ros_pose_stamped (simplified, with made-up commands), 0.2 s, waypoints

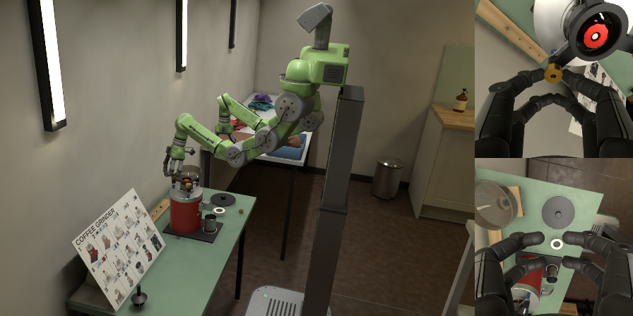R 472 -266 1020, 0 0 -100, -98 -21 0, 20, tips 19 -18 131, 18 18 130, -18 18 130, -18 -18 130. L 620 74 994, 20 19 -96, -69 72 0, 17, tips 18 16 146, 18 -18 146, -18 -5 142, -18 5 142. Base. Camera -53 1595 1811, 21 -89 -40, -96 -26 7
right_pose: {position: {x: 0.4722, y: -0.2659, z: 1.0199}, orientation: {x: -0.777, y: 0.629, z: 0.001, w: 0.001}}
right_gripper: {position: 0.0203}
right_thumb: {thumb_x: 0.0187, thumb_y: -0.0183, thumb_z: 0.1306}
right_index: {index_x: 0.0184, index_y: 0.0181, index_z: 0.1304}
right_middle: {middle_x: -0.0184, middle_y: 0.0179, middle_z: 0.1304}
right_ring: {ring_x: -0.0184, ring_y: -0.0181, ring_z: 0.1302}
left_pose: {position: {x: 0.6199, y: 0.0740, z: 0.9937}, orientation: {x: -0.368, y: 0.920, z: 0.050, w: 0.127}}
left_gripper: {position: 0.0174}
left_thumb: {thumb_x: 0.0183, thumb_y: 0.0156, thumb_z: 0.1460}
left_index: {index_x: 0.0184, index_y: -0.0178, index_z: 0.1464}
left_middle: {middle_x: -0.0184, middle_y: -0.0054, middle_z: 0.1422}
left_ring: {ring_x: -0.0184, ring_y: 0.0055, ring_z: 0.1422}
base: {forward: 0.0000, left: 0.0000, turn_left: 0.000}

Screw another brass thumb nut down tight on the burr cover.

right_pose: {position: {x: 0.4723, y: -0.2662, z: 1.0197}, orientation: {x: -0.777, y: 0.629, z: 0.001, w: 0.001}}
right_gripper: {position: 0.0201}
right_thumb: {thumb_x: 0.0187, thumb_y: -0.0184, thumb_z: 0.1306}
right_index: {index_x: 0.0184, index_y: 0.0182, index_z: 0.1303}
right_middle: {middle_x: -0.0184, middle_y: 0.0182, middle_z: 0.1300}
right_ring: {ring_x: -0.0184, ring_y: -0.0182, ring_z: 0.1301}
left_pose: {position: {x: 0.6232, y: 0.0669, z: 0.9938}, orientation: {x: -0.130, y: 0.982, z: 0.018, w: 0.135}}
left_gripper: {position: 0.0023}
left_thumb: {thumb_x: 0.0183, thumb_y: 0.0016, thumb_z: 0.1400}
left_index: {index_x: 0.0184, index_y: 0.0042, index_z: 0.1374}
left_middle: {middle_x: -0.0184, middle_y: 0.0026, middle_z: 0.1382}
left_ring: {ring_x: -0.0184, ring_y: -0.0036, ring_z: 0.1382}
base: {forward: 0.0000, left: -0.0001, turn_left: 0.000}
